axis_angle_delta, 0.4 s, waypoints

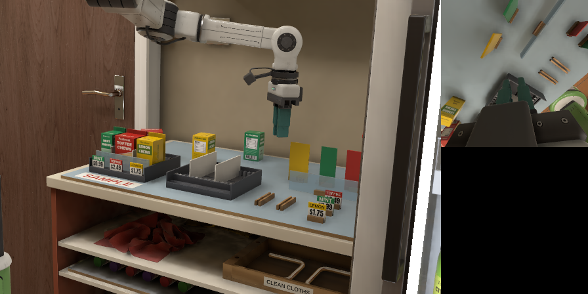R 771 -174 154, 0 1 -100, -70 -71 0, 16. Base. Camera -579 -747 436, 85 47 -22, 49 -87 4

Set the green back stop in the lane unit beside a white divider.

position: 4.5 -6.0 0.4; rotation: -0.01 -0.01 -1.00 25.5
base: 0.0 0.0 0.0
